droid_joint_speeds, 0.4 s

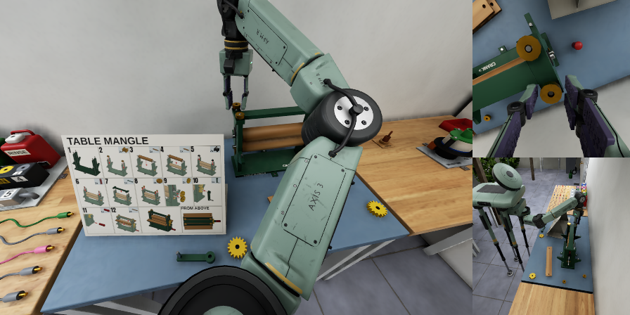R joints 52 114 -70 72 -71 115 -127, 751 -110 275, 0 0 -100, 42 91 0, 36. Torso joints 599. Base. Camera 238 -15 514, 72 -13 -68, -18 -98 0

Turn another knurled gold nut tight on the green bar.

[0.00, -0.01, 0.01, 0.00, -0.02, 0.01, -1.29, 0.85, -0.001, 0.000, 0.000, 0.000]
